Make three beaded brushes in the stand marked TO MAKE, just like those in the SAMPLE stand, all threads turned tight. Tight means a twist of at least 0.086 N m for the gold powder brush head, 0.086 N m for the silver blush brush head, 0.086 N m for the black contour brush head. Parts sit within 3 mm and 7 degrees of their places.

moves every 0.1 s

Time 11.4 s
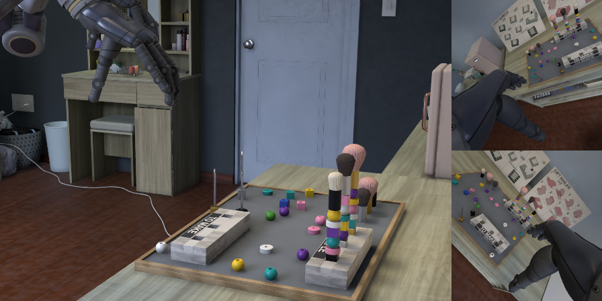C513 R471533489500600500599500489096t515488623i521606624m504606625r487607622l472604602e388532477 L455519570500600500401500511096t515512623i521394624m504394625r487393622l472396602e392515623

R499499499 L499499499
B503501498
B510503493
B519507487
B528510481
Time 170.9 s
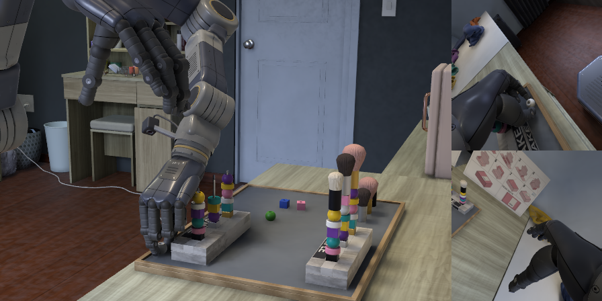C513 R479525427500600500592500461096t515488623i521606624m504606625r487607622l472604602e424538461 L480593493499600500552500585006t515469624i515438625m506457574r490460566l479461559e497510584

Lt500501500i499500500
Lt500496499i500504499m500500498r500500498l500500499
Lm500500497r500500497l500500497
L499498501t500494499i501505499m500500497
L499495501m500500497r500500497
L499487501500499499500i501505499m500500497r500500497l500500498
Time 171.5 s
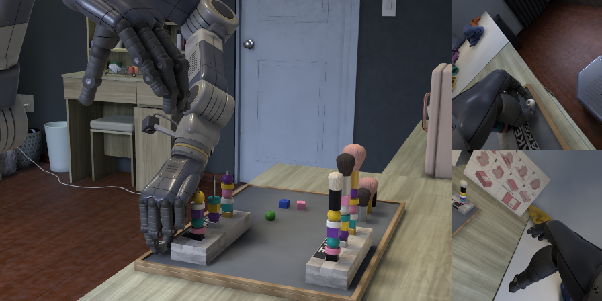C513 R479525427500600500592500461096t515488623i521606624m504606625r487607622l472604602e424538461 L480592493499600500552500585005t515468624i516439625m506456571r490460563l479461556e497510584

L500478500500497499500t501494499m500500497l500499498e508486504
L500471501500491500500i501506498m500500497r500499498e510480508
L501468502500485500500e508479512
L503467503500482500500e505481514
L504467503500482500500m500500499r499499498l500500499e503484515
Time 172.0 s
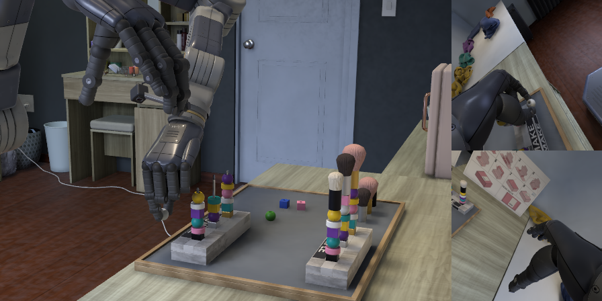C513 R479525427500600500592500461096t515488623i521606624m504606625r487607622l472604602e424538460 L481577493500600500534500594005t515468625i516440625m506456567r490459560l478460555e501500589

L506467504500482500500e500488516
L509468505500481501500e497492517
L512471507500481501500
L515473509500482500500
L518476511500482500500
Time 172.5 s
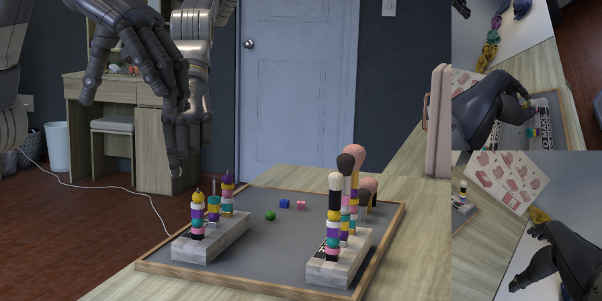C513 R479525427500600500592500461096t515488623i521606624m504606625r487607622l472604602e424538461 L487560497500600500501500600005t515468625i516440625m507456567r490459559l478460554e499496599

L521480513500482500500
L525488515500482500500
L526496515500483500500
L519506511500488500500
L511512506501494500500
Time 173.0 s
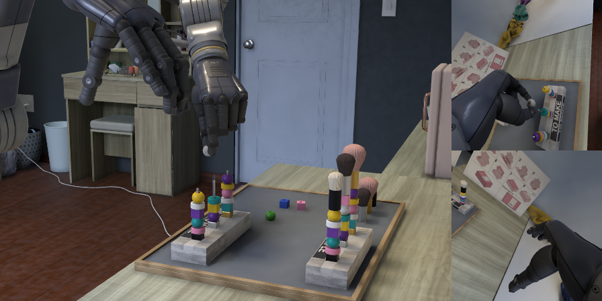C513 R479525427500600500592500461096t515488623i521606624m504606625r487607622l472604602e424538461 L500556504500600499470500596005t515468625i516440625m507456567r490459559l478460554e494498607

L504509503
L500502500500500499500
hold
L498500500
L498501501
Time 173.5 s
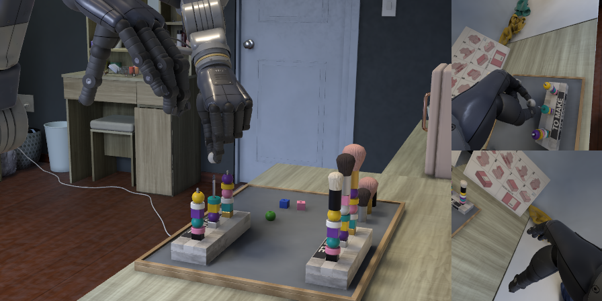C513 R479525427500600500592500461096t515488623i521606624m504606625r487607622l472604602e424538460 L501558504500600500469500595005t515468625i516440625m507456567r490459559l478460554e493499607

L498507501e500501500
L498514501e498505499
L498514501e497506499
L498512501
L499514501
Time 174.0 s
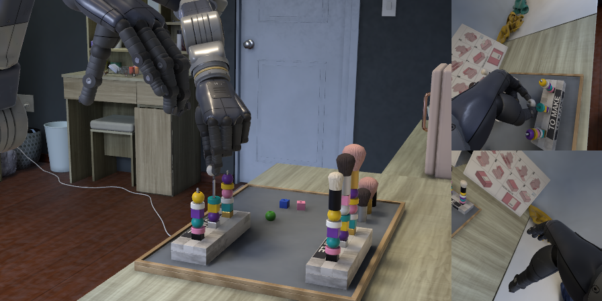C513 R479525427500600500592500461096t515488623i521606624m504606625r487607622l472604602e424538461 L501564505500600500469500595005t515468625i516440625m507456567r490459559l478460554e492501607

L499518500
L498519500
L499517500t502494498i500505499m500500499
L499510500
hold
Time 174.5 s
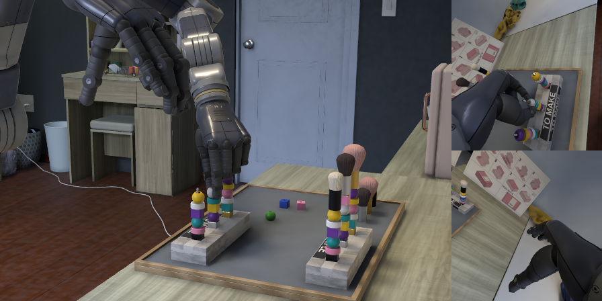C513 R479525427500600500592500461096t515488623i521606624m504606625r487607622l472604602e424538461 L501573505500600500469500595005t516468624i515439626m507456566r490459559l478460554e489506607

hold
hold
hold
L499499500t500497499i501503499
L499498500t499500500i500501500
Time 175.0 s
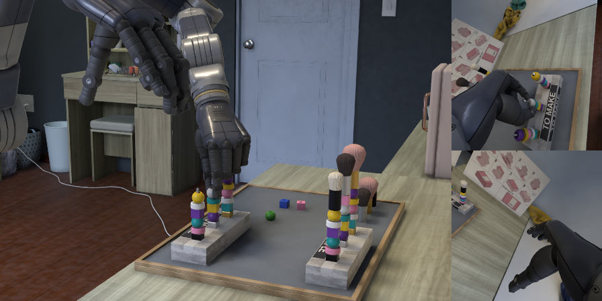C513 R479525427500600500592500461096t515488623i521606624m504606625r487607622l472604602e424538461 L501573505500600500469500595005t516468624i516439626m507456566r490459559l478460554e489506607

Lt500501500i500498500
L499498500t500503500i499497500
L499498500t500504500i499496500
L499496500t500505500i500494500m500500502r500500502l500500501
L499487500m500499503r500501504l500500503
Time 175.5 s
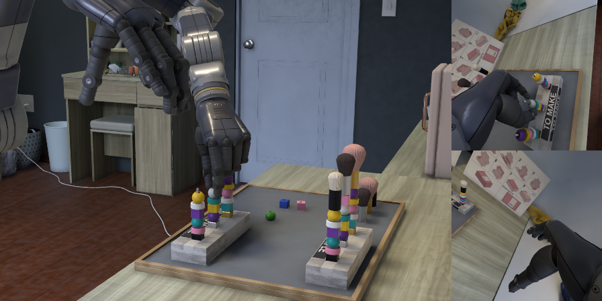C513 R479525427500600500592500461096t515488623i521606624m504606625r487607622l472604602e424538461 L501571505500600500469500595013t516473624i515433626m507456567r490459560l478460554e490506607

L500477502t499502500m500499504r500501505
L507474509500502500500t499501500m500499504r500501505
L515477517500505500500m500500502r500500502l500500502
L524487527500507500500m500500502r500500502
L532497535500509500500m500500502
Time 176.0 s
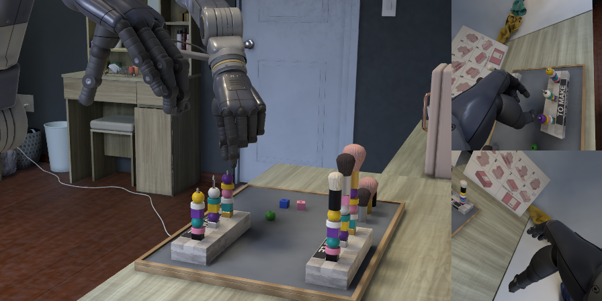C513 R479525427500600500592500461096t515488623i521606624m504606625r487607622l472604602e424538461 L509561514500600500477500597016t515474624i515431626m507455571r490460565l478460558e492493613

L536506539500510500500l501500501
L536511538500510500500
L534515537500510500500m500501501l501501501
L532517536500510500500
L531520535500511500500
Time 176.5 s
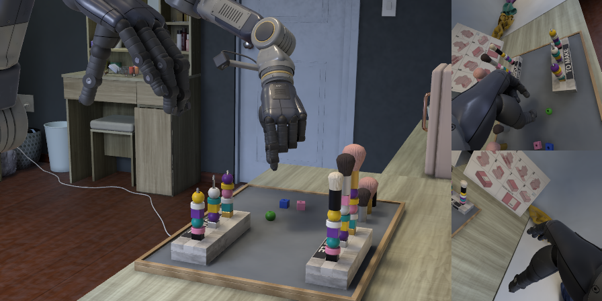C513 R479525427500600500592500461096t515488623i521606624m504606625r487607622l472604602e424538461 L527568533500600500493500600016t515474624i515431626m507456573r490460566l479460559e486493619

L531523534500511500500m499500501l500501501e500519490
L530526532500510500500e506516485
L527528529500509499500m500500501e509515482
L518526520501507499500
L509521511
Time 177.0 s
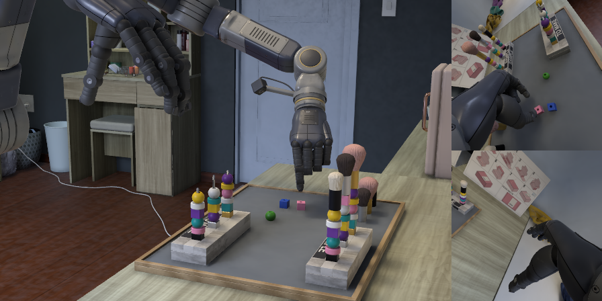C513 R480525427500600500592500461096t515488623i521606624m504606625r487607622l472604602e424538460 L542583549499600500510500599016t515474624i515431626m506456574r490460566l478461560e488502612

L503512504
hold
L499499500
L499499500500500500500
hold
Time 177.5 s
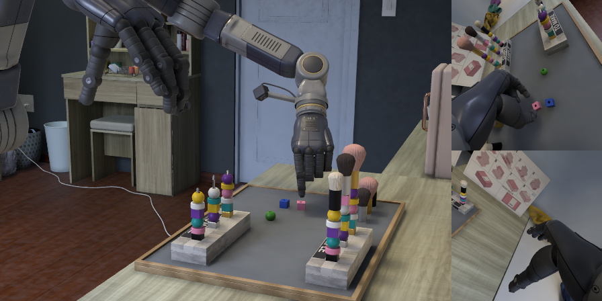C513 R479525427500600500592500461096t515488623i521606624m504606625r487607622l472604602e424538460 L543585550500600500510500599016t515474624i515431626m507456574r490460566l478461560e488504610

hold
hold
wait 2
L498498499
hold
L499499500
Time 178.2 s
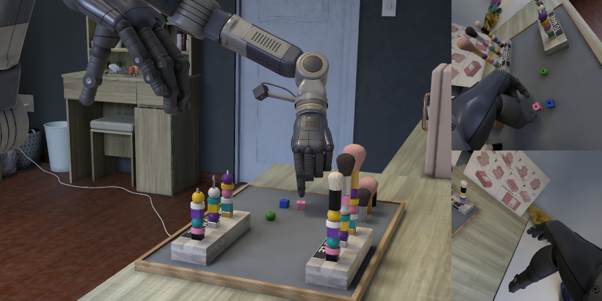C513 R479525427500600500592500461096t515488623i521606624m504606625r487607622l472604602e424538460 L543585549500600500511500599016t515474624i515431626m507456574r490460566l478461560e488504611

hold
hold
L499508500
L499516501
L499517500
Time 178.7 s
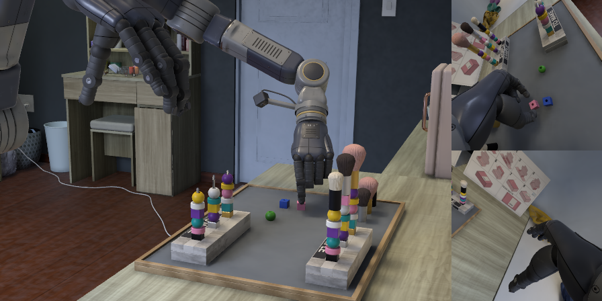C513 R479525427500600500592500461096t515488623i521606624m504606625r487607622l472604602e424538460 L543589550499600500510500599016t515474624i515431626m507456574r490460566l478461560e488506609

L499514500
L499508500
hold
hold
Lt500496500i500506499
Lt500489500i501512500
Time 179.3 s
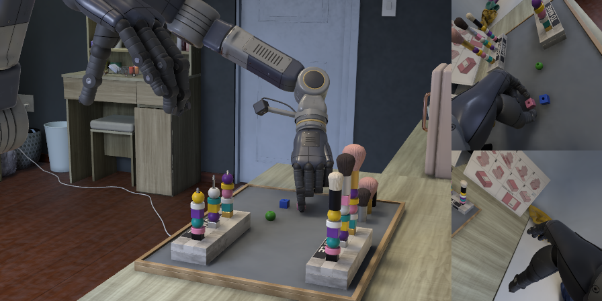C513 R479525427500600500592500461096t515488623i521606624m504606625r487607622l472604602e424538460 L543593550500600500511500599015t515474624i515432626m507456574r490460566l478461560e488508607

Lt500496499i500505499m500500499l501500499
Lt500499500i500502500m499500500l501500500
Lt500499500i500503499
Lt501494499i501508498m500500498r500500498l500499499
Li501508498m500500497r500500497l500500497
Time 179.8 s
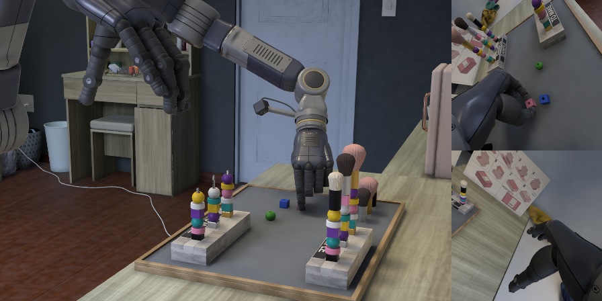C513 R479525427500600500592500461096t515488623i521606624m504606625r487607622l472604602e424538460 L543593550500600500510500599005t515468624i516440625m506456574r490460566l479461559e488508607

L499498499t500494498
L498495499m500500497r500500497l501500497
L497487498m500500497r500500497
L494479495m500500497l501499498e501488510
L485472485500501500500t501494499m500500497r500499497l500499498e500484513
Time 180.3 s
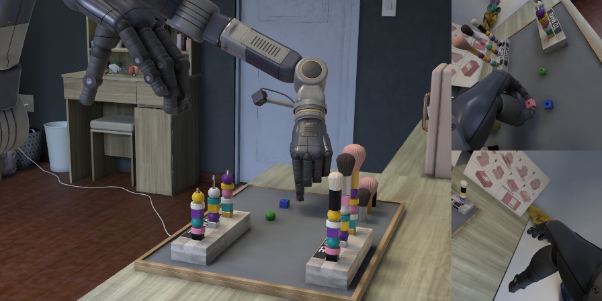C513 R480525427500600500592500461096t515488623i521606624m504606625r487607622l472604602e424538460 L542588549500600500511500599004t515468624i516441625m506456569r490460561l479461555e488506610

L476468476500502500500e499484513
L471469470500502500500m500500497e500485511
L469471467500502500500e503485507
L467473465r500499499l500499499e506485503
L467474465500502500500e508485499
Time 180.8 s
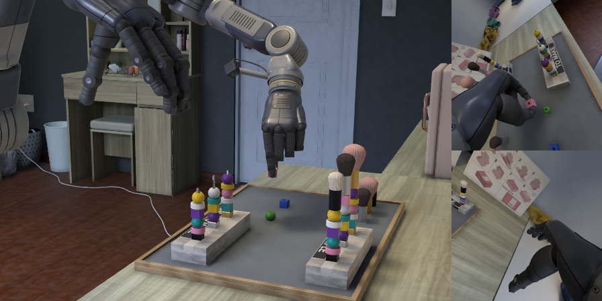C513 R479525427500600500592500461096t515488623i521606624m504606625r487607622l472604602e424538460 L526570531500600500514500599005t515468624i516441625m506456566r490459559l478459553e488497615

L466475465e510486495
L466477465499502500500e513486491
L466478464
L466479464500502500500
L468483467e517488480
